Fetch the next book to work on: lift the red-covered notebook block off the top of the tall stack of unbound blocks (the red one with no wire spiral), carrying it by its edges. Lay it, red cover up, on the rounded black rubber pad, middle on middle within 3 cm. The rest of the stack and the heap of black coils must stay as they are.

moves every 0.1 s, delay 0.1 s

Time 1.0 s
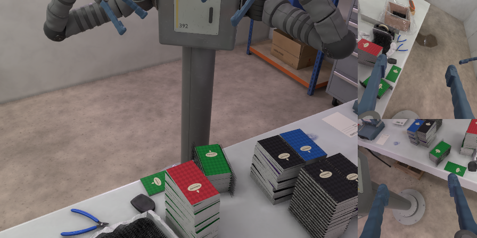C537 R463625552567568470455505411124e378648597 L527596509425549456440477577124e629626518

hold
L499502495
L496505486501499500500
L493511474502496499500
L490515464504492498500
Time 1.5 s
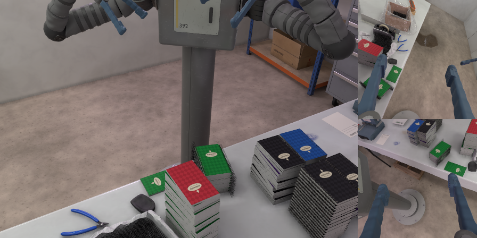C537 R463625552567568470455505411124e378648597 L527597506425550456440477576124e629627518

L489520457506488496500
L488523453509483495500
L488526452510480494500
L488528452510479494500
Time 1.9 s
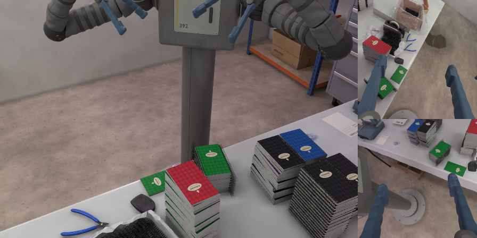C537 R463625552567568470455505411124e378648597 L523604492434557450428474565124e626626516

L488530453510479493500
L488531453510479493500
L487532454511479493500e476475490
L488533455511478494500e477472492
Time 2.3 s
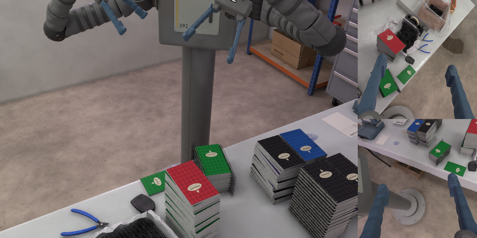C537 R463625552567568470455505411124e378648597 L518615475452568445413473542124e618621512

L489534456510478494500e475470493
L489535457510478494500e471472493
L489536458510479494500e466475493
L490537459510479494500e462477493
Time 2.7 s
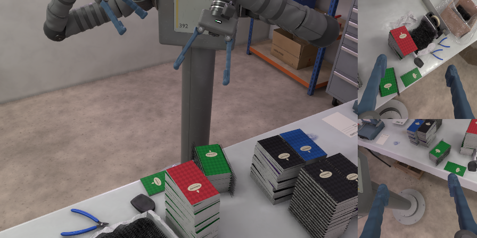C537 R463625552567568470455505411124e377648597 L514626460472579445404477515124e609611509

L491538460510479494500e457484493
L491539461510479493500e452487494
L491540463511479494500e448491495
L492541464510479494500
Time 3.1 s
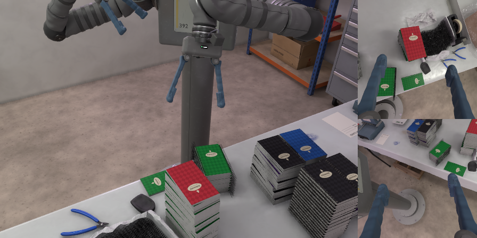C537 R463625552567568470455505411124e377648597 L511640447491587451402484489124e595605506

L493542465510479494500
L494544466510479493500
L495547467509481494500
L496550469507485495500
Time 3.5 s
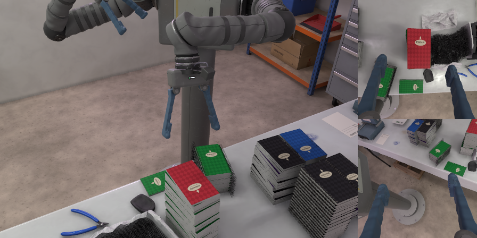C537 R463625552567568470455505411124e377648597 L509654434509593464407495464124e574605506

L498548473504490497500
L500544478
L501534484
L502525489
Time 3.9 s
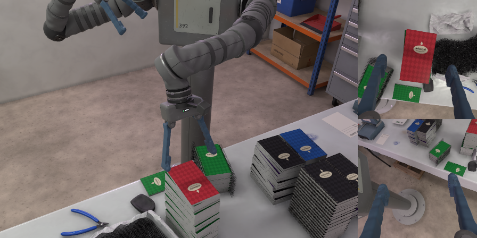C537 R463625552567568470455505411124e377648597 L508670426516594471412501453124e552613509

L501516493
hold
hold
hold
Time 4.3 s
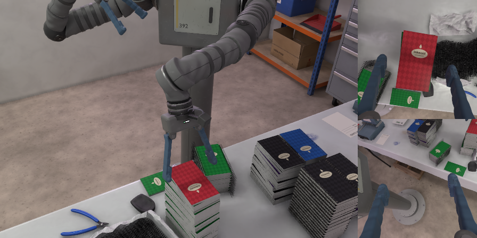C537 R463625552567568470455505411124e378648597 L509676423516594470412500453124e548617510

hold
L504511495500500500484
L507521492500500500480
L506524492
L503517495500500500476
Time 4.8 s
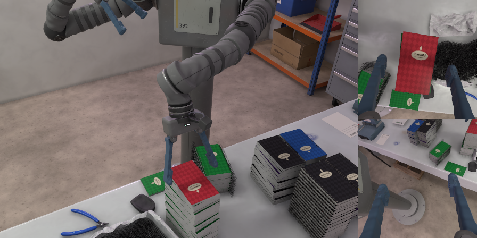C537 R463625552567568470455505411124e378648597 L510679422516594470412500453124e547619510

L500510499
L500505500
hold
hold
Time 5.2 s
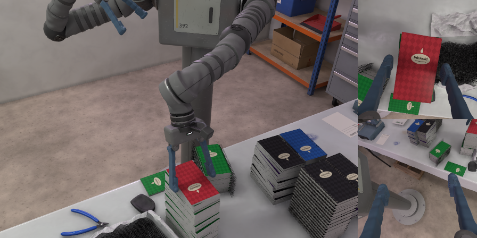C537 R463625552567568470455505411124e378648597 L511683421516594470412500453100e544621511

hold
L500500499499500500466
hold
hold
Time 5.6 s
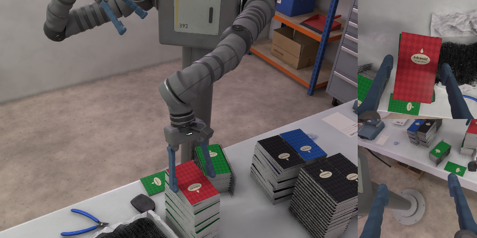C537 R463625552567568470455505411124e378648597 L510683421516594470412500453100e545622511

hold
hold
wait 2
L500496500
L500491500
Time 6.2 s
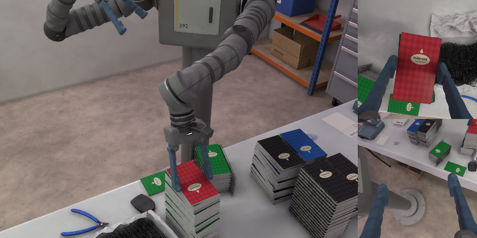C537 R463625552567568470455505411124e378648597 L510683421516594469412500453083e546622511

L500482500
L500477501
L500481501
L500489501
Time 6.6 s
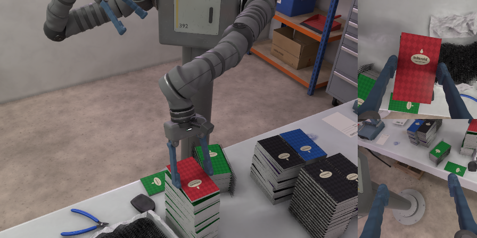C537 R463625552567568470455505411124e378648597 L510679421516594469412500453083e546619511

L500496500
hold
hold
hold
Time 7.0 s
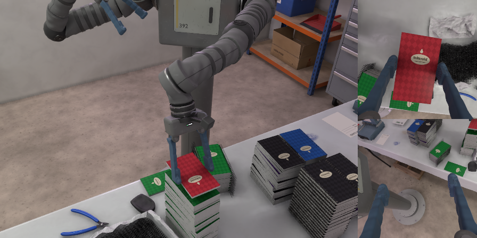C537 R463625552567568470455505411124e378648597 L511676421516594469412500453083e546618511

L490499506500502500500
L481498512501506500500
L473498516501512499500
L471498517501517499500
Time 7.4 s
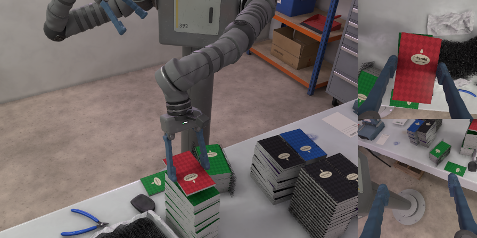C537 R463625552567568470455505411124e378648597 L507676423515594469410500457083e546617511

L470498518500521499500
L469498519500522499500
L468498520500523499500
L467499520501523499500
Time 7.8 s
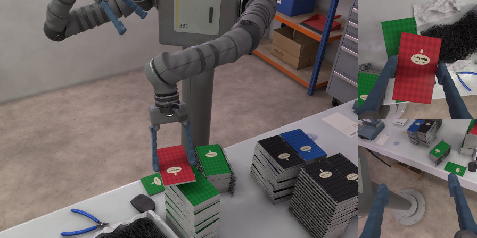C537 R463625552567568470455505411124e378648597 L496675429509594466402502479083e551617509

L467501520501524499500
L467502520501524499500e498506501
L467504519500524499500
L467507519500523499500
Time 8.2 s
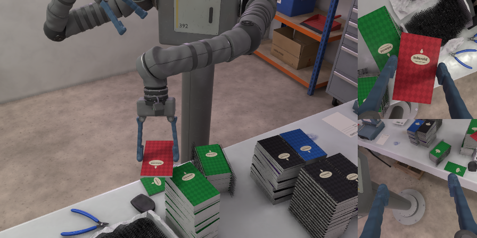C537 R463625552567568470455505411124e378648597 L485675436501594465400504508083e551617509

L468510519500523498500
L470514518500523498500
L473520517500524499500
L476525515500524499500
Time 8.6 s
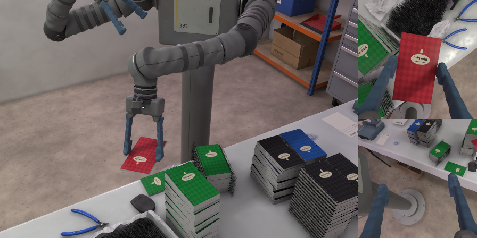C537 R463625552567568470455505411124e378648597 L474679443494594466406506534083e549620510

L480529512500524499500
L485532509500523499500
L489535506500523499500
L493536505501523499500
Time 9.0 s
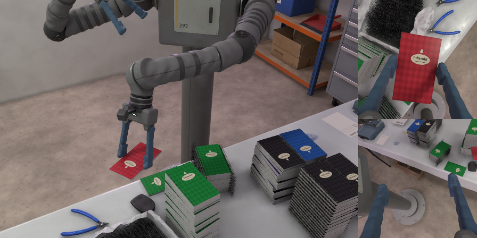C537 R463625552567568470455505411124e378648597 L467689447486594469420507559083e548626510

L496537503500524499500
L498537502500524499500
L500538501500524499500
L500538500500523499500
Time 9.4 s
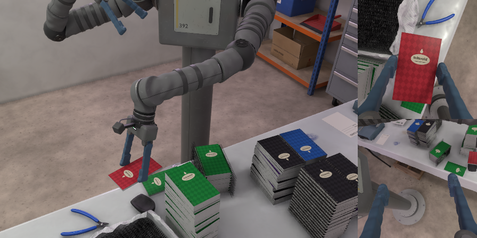C537 R463625552567568470455505411124e378648597 L466702448479594474440508580083e549633511

L501542500500521499500
L503546499500519499500
L504547498500513499500
L503545498
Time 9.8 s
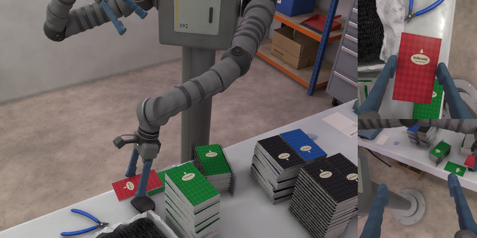C537 R463625552567568470455505411124e378648597 L467717447475595481462508592083e547640513

L502537498
L501528499
L501519499
L500512500
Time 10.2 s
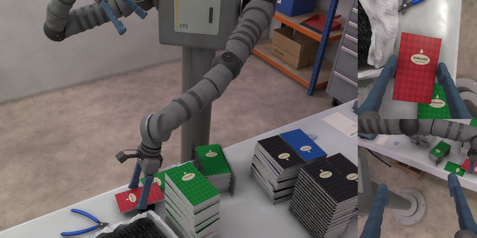C537 R463625552567568470455505411124e378648597 L467729447475595482465509593083e540647517

L500507500
hold
hold
hold
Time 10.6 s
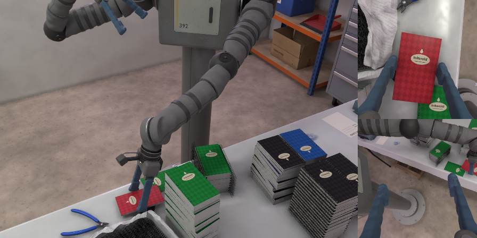C537 R463625552567568470455505411124e378648597 L467731447475595481465509593083e538648519

L500501500500500500510
L500501500500500500505
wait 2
L500498500
L500492501
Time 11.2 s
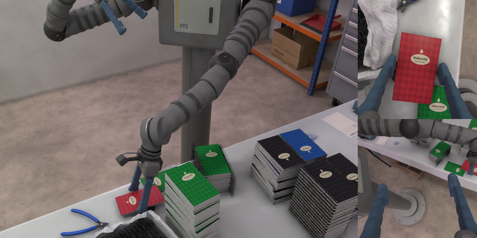C537 R463625552567568470455505411124e378648597 L467731447475595481465509593089e538648519

L499483501
L498469503
L497458507500500500521
L498448512
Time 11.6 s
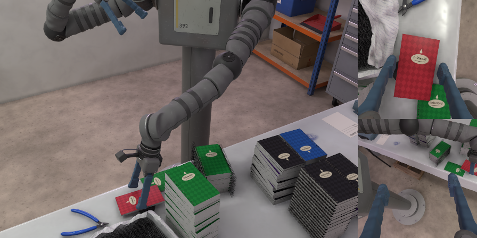C537 R463625552567568470455505411124e378648597 L467726447475595481465509593088e542646516

L498444516501500500535e527475483
L496447519
L495454519
L495466516
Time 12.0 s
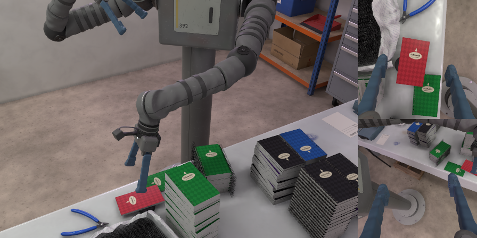C537 R463625552567568470455505411124e378648597 L466708452475595481464510593123e552638510

L497477512
L498488507
hold
hold
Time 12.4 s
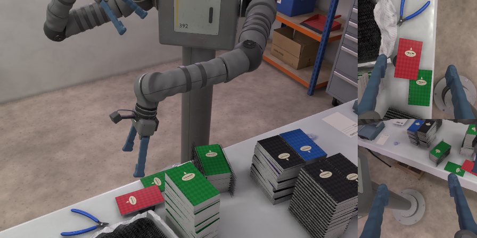C537 R463625552567568470455505411124e378648597 L465699456475595481465509593123e554633509

hold
hold
hold
hold
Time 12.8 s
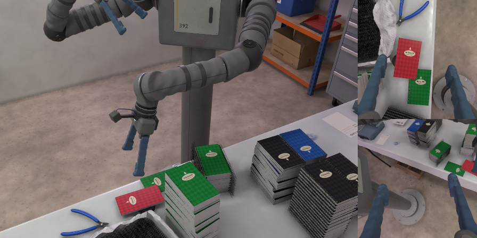C537 R463625552567568470455505411124e378648597 L464698457475595481465509593123e554633509

hold
hold
hold
hold
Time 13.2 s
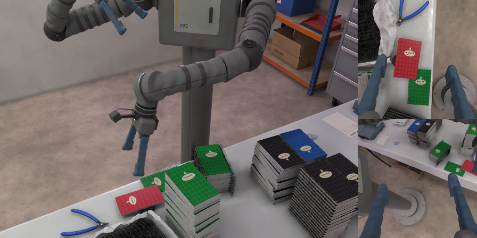C537 R463625552567568470455505411124e378648597 L464698457475595481465509593123e554633509

done
